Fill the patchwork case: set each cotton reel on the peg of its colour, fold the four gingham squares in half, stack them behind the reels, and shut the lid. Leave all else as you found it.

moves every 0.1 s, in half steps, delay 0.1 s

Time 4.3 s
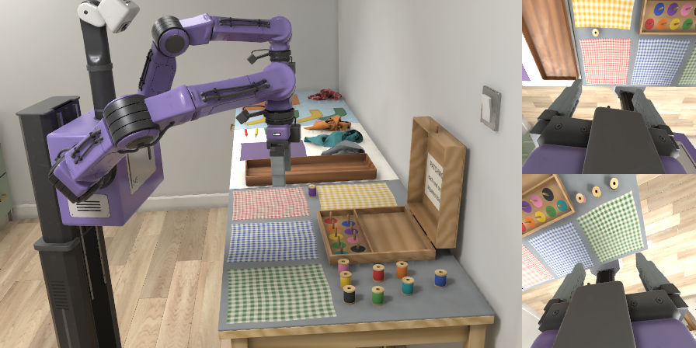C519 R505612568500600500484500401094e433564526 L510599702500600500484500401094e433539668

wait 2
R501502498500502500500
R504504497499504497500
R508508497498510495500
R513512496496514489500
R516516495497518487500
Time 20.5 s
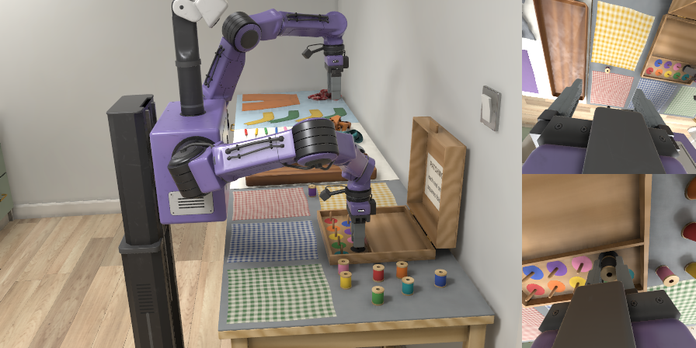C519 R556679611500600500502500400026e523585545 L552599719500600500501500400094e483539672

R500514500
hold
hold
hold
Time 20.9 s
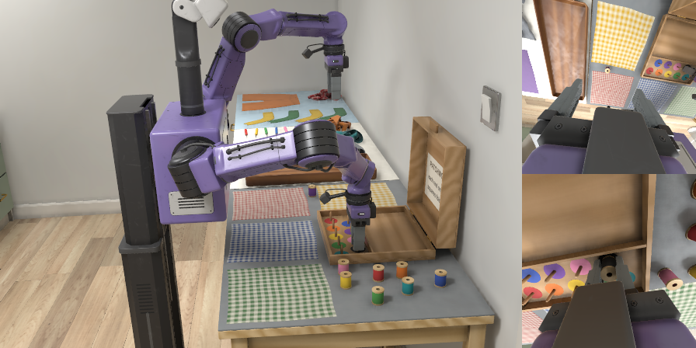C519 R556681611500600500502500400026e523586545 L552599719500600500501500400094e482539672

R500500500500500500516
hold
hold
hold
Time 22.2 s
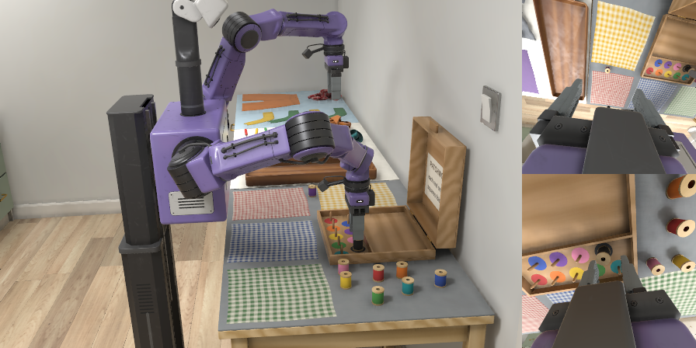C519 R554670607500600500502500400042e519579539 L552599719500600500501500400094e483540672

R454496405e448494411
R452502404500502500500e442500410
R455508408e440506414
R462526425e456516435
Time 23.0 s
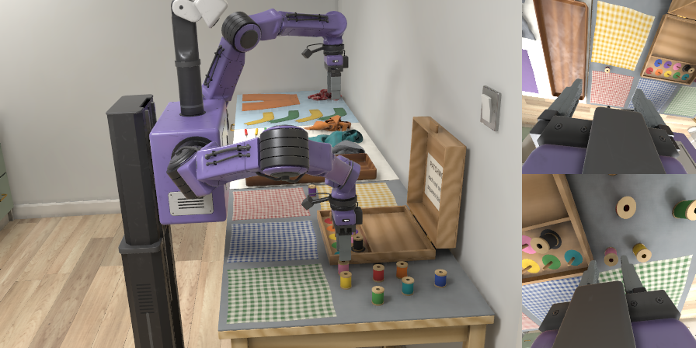C519 R542675583501600500501500400042e507582518 L552599719500600500502500400094e482539672

R498548499
R498536499
R500524500
R500514500
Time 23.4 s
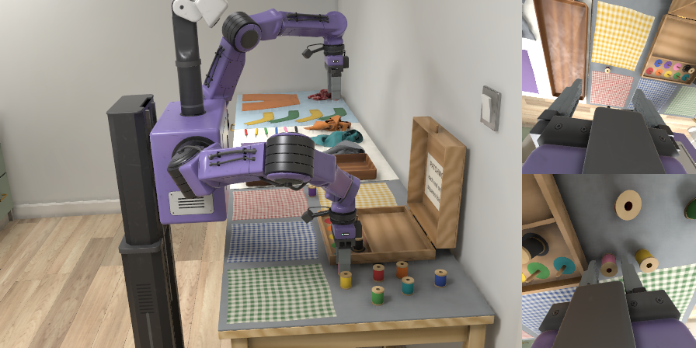C519 R542683582500600500501500400042e509585519 L552599719500600500502500400094e482539672

hold
hold
hold
R500500500
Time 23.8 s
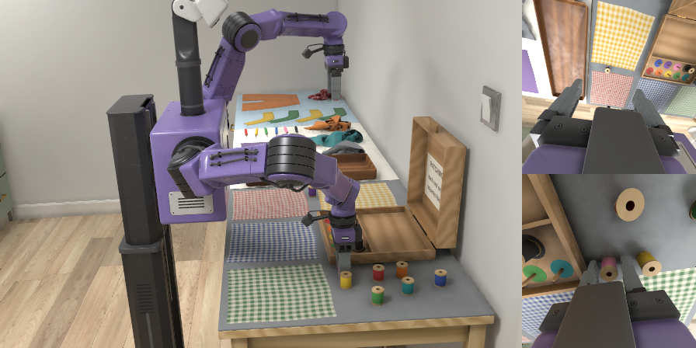C519 R542684583501600500501500400042e509585519 L552599719500600500501500400094e482539672

hold
R500500500500500500481
hold
hold
hold
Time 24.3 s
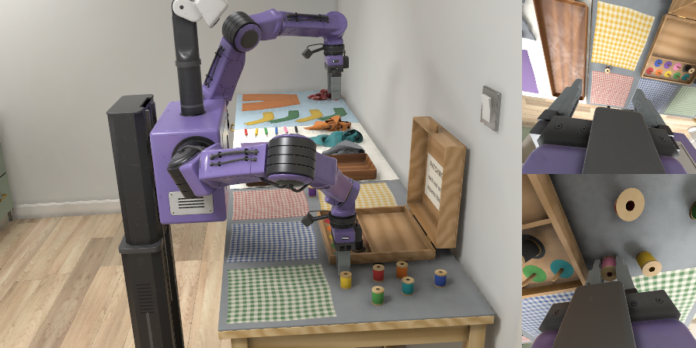C519 R542684582501600500501500400026e509585519 L552599719500600500501500400094e483539672

hold
R500500500500500500496
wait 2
R500490500
R500478500
R500458500
R500440500
R500416504e474466489
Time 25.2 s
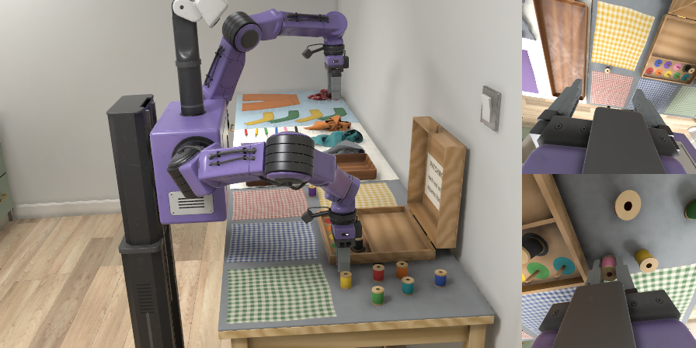C519 R542679582501600500501500400026e508582518 L552599719500600500501500400094e483539672

R504404511e476462495
R512416539e500464522
R521440569e528468555
R530468596e553476582
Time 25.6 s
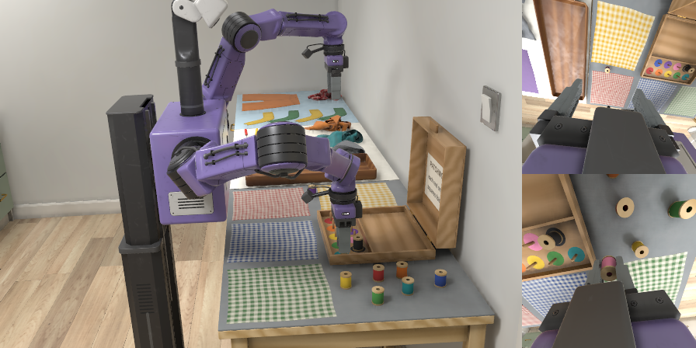C519 R543667585501600500501500400026e505578517 L552599718500600500501500400094e483540672

R535486612e561486598
R537496617500498500500e560496604
R536500619e555504604
R534500615
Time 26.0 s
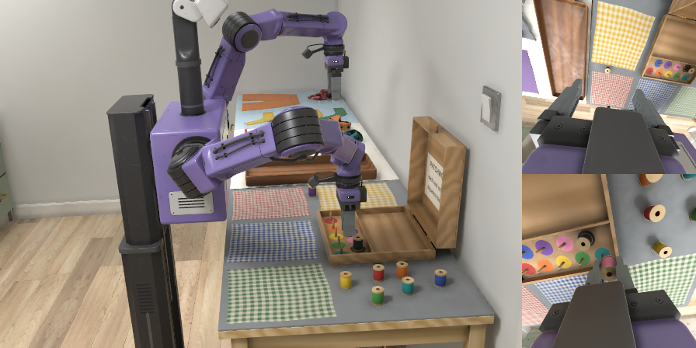C519 R549664604500600499501499400026e515575535 L552599719500600500502500400094e482540672

R532500610
R531504598
R527506585
R520518562e521524556
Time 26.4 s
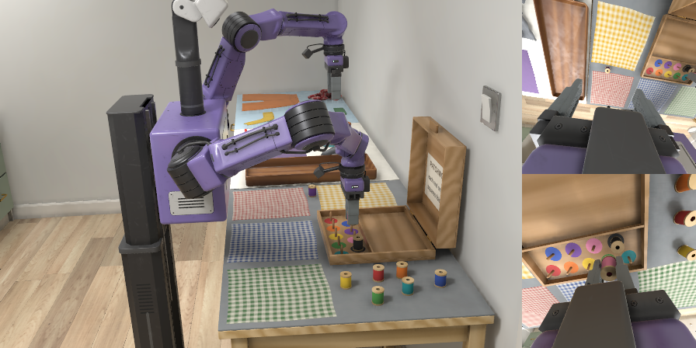C519 R553664618500600499502499400026e520576547 L552599719500600500502500400094e482539672

R515526541
R509530522
R504526511
R500518504502500501500
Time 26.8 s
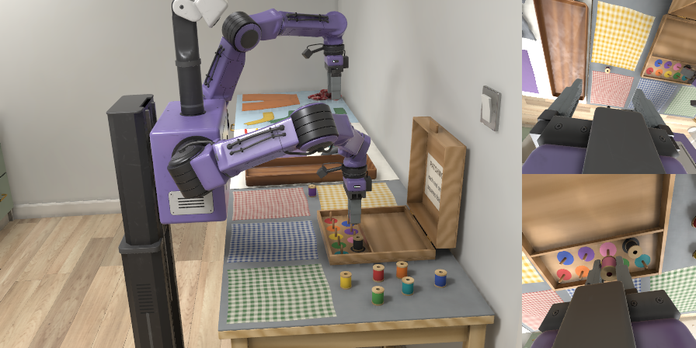C519 R555669625500600499501499400026e523580555 L552599719500600500502500400094e483539672

hold
hold
hold
hold
R501500498
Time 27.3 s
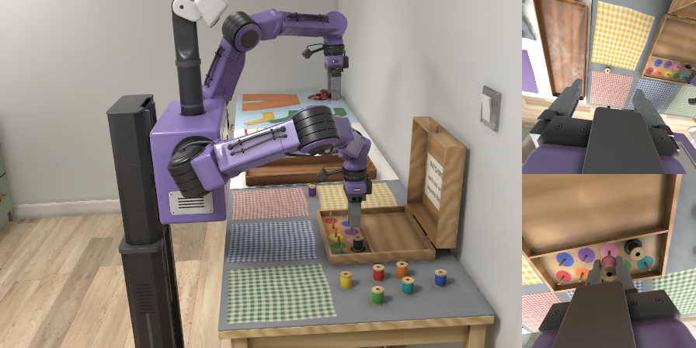C519 R555670625500600500501500400026e523581555 L552599719500600500501500400094e483539672

R501504498
R501508498
R499512497
R499514497
R498516499
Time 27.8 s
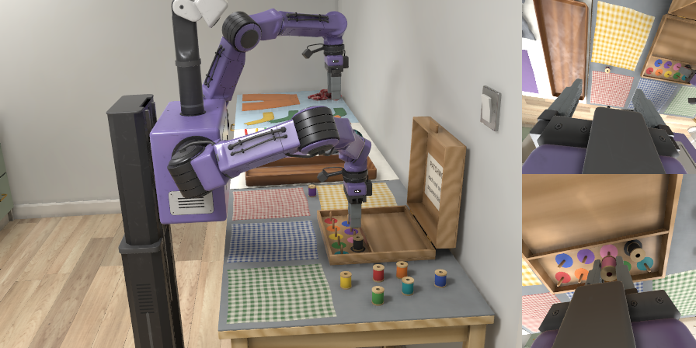C519 R555671625500600500501500400026e524581555 L552599719500600500502500400094e483539672

R500516500
R500516500
R500516500
R500516500
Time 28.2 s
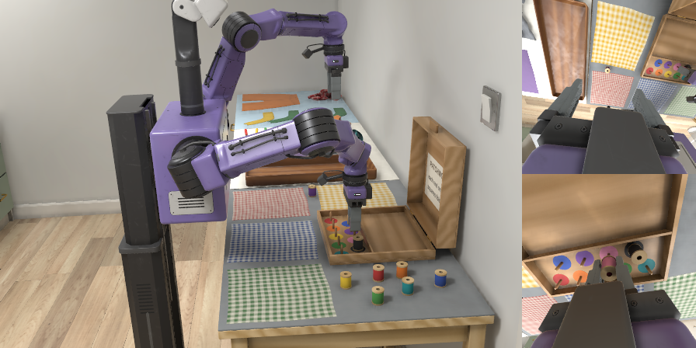C519 R555674625500600500501500400026e524582556 L552599719500600500502500400094e483539672

R500516500
R501514498
R500514500
R500516500
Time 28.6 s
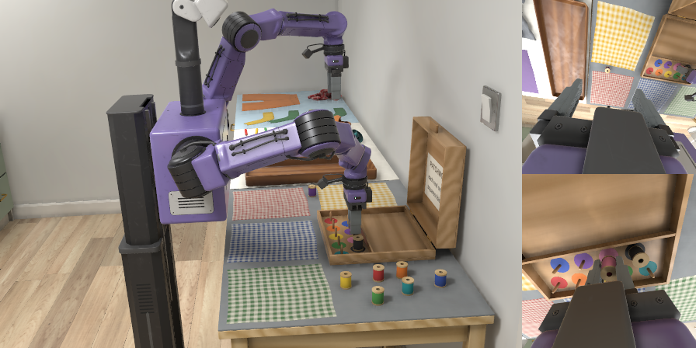C519 R555676625500600500502500400026e524583556 L552599719500600500501500400094e483539672

R500516500
R500516500
R500516500e503512499
R500516500e503514499
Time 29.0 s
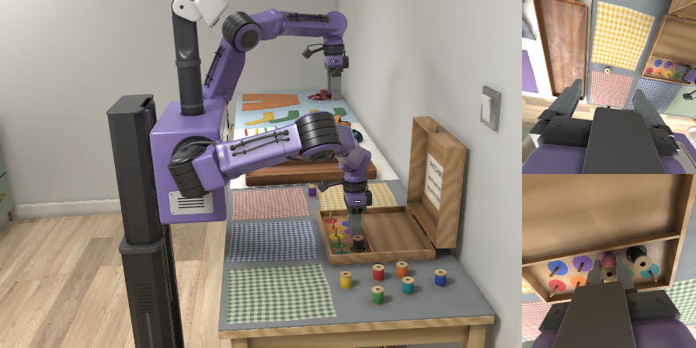C519 R556679625500600500502500400026e525585557 L552599719500600500501500400094e483539672

R500516500
R500514500
R500512500
hold
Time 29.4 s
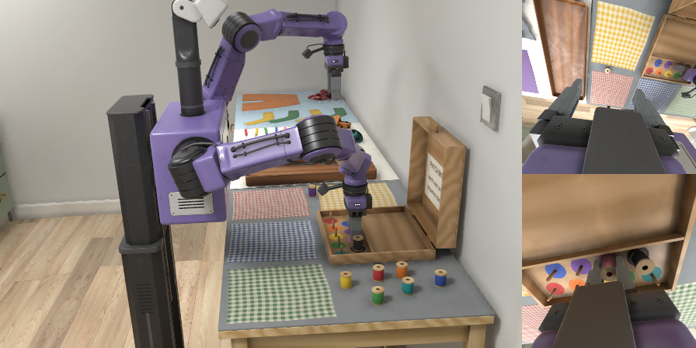C519 R556681625500600500501500400026e525587557 L552599719500600500501500400094e482540672

hold
hold
R500500500500500500516
hold
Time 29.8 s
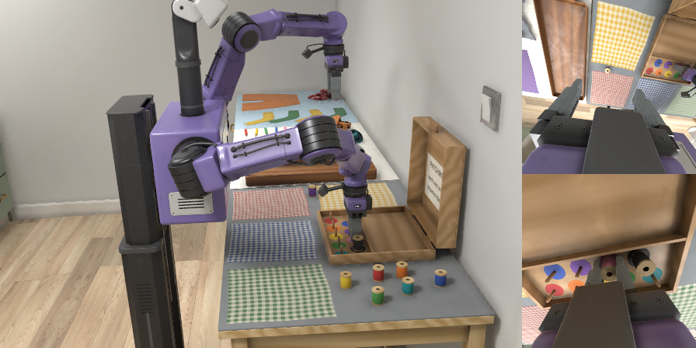C519 R556681625500600500502500400027e525587557 L552599719500600500501500400094e482540672

hold
hold
R498500499
hold
hold
R500500500
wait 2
R500494500500500500504 L498508499500500500460
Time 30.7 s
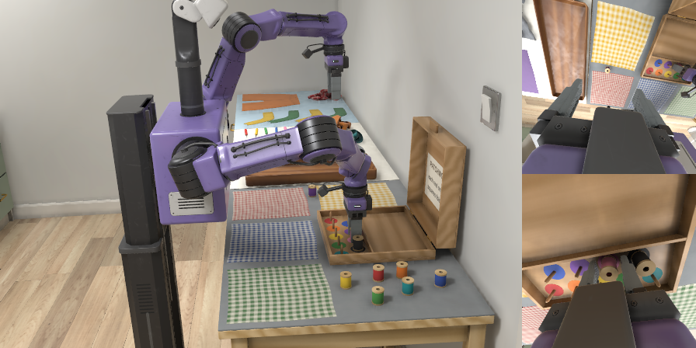C519 R555681625500600500501500400042e525587557 L552599719500600500501500400094e482540672

R500484500 L496518500500500500460
R500470500 L494536499500500500460
R500458500 L489552499500500500488
R502444496e491472487 L485572499
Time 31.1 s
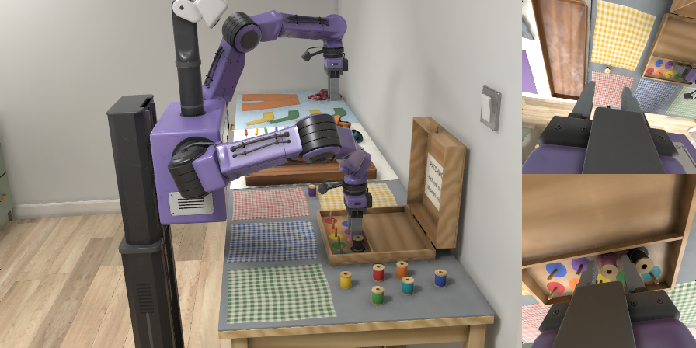C519 R555678625500600500501500400046e525585557 L552603719500600500502500400046e483540672

R505438487499500497500e488470479 L480588499
R514444460500500496500e484472456 L476600499e504502496
R523456427499500493500e479474436 L474604498e503500504
R532472400499500493500e476484419 L471600499
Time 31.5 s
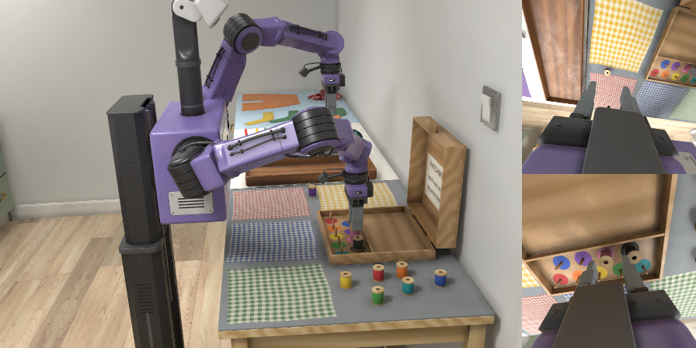C519 R557670620502600500502500400046e523580551 L549618719500600500502500400046e483540670

R537482387499500493500e472490410 L470594496
R539490378500500491500e470500409 L468592497
R540494377500500491500e465502409 L470590498e511504510
R538496376500500491500e462506411 L470590498e510500521
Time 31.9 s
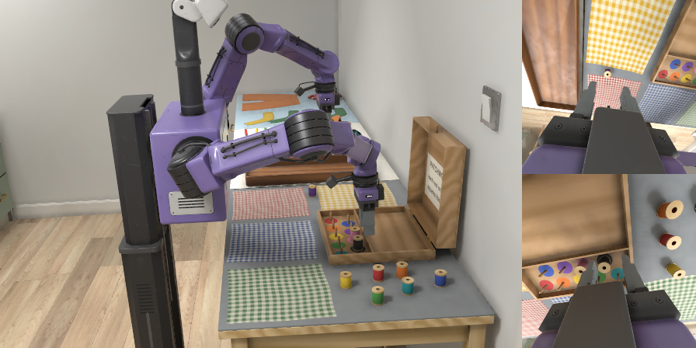C519 R563667602507600500502500400046e518579537 L544632718500600500502500400046e485541671

R539496378500500491500e461510418 L470590498e514502525
R542496380498500490500e462514425 L470592498
R551498385498500490500 L470592496
R570504396499500488500 L472590497
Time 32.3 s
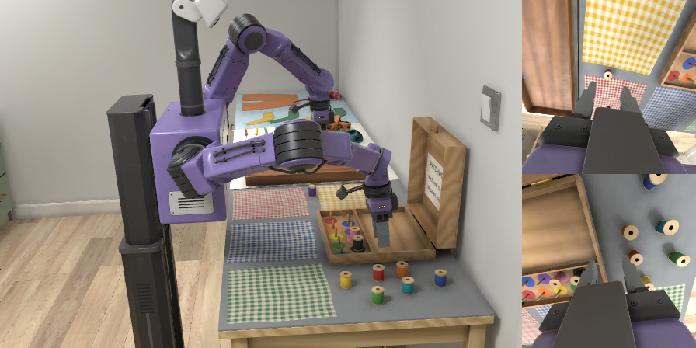C519 R569667586511599500502500400046e514580527 L540645718500600500502500400046e487541674

R587510412500500487500 L474588498
R599514429498500486500 L475584501
R599514440499500484500e514534503 L477578502
R591514452498500486500 L479570501
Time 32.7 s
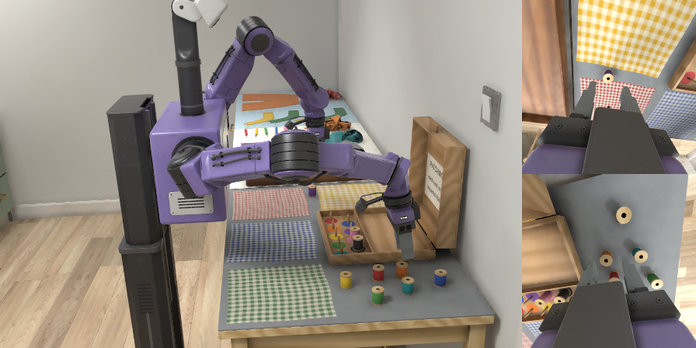C519 R583668572518598500502500400046e512585522 L536660718500600500502500400046e493544679

R583512459500502487500 L483560498
R570508468501502489500 L485548499
R558506473500500491500 L489540499
R541506480499500493500 L491530500
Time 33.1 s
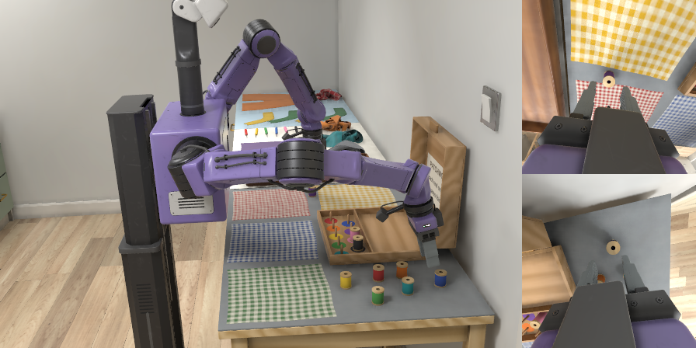C519 R594670566523597500501500400046e514588524 L534667718500600500502500400046e496546681

R530504486 L494522499
R517502493500500496500
hold
R503500499
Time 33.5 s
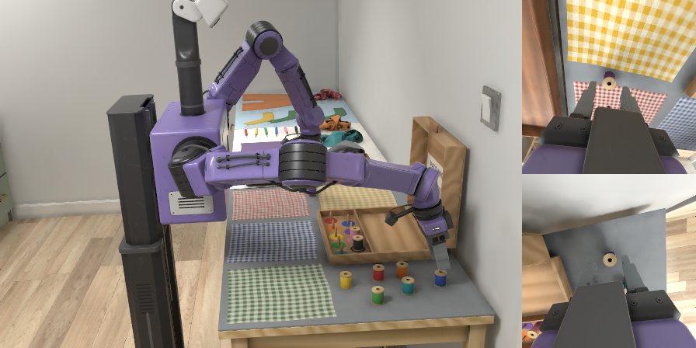C519 R599670564526597500501500400046e515590525 L533671717500600500502500400046e498547683

hold
hold
R500506500 L500506500
R502514501 L500514500
R503528499 L500528500
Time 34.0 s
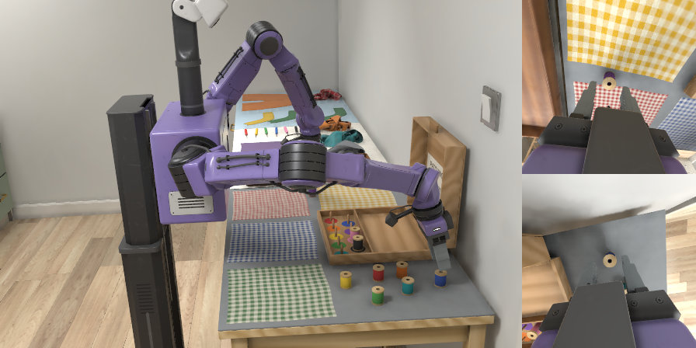C519 R599671564527596500501500400046e515590525 L533671717500600500502500400046e498547684

R503538499 L500540500
R504546497e509528504 L500548500
R503548499 L500548500
R503542499 L500544500
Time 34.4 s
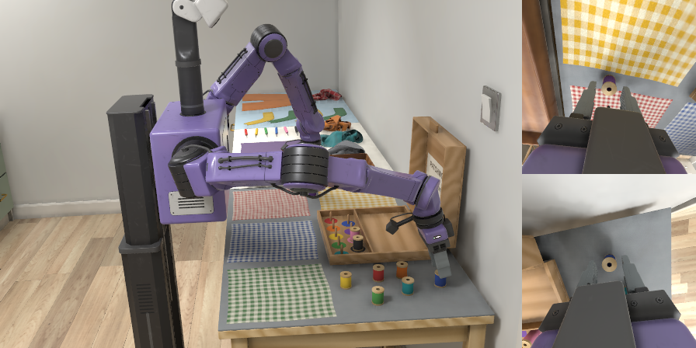C519 R600676564526596500501500400046e516592526 L533677717500600500502500400046e501550686

R503536499 L500536500500502500500
R503526499500500500500 L500528500
R500520500 L500520500
hold
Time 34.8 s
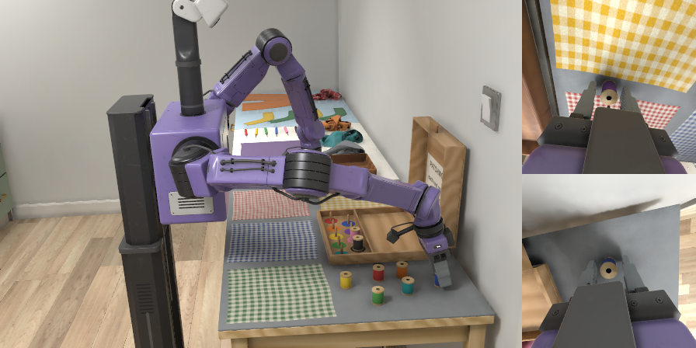C519 R600682564526596500501500400046e517596527 L533683717500600500501500400046e505553689

hold
hold
hold
R500500500500500500477 L500500500500500500477
hold
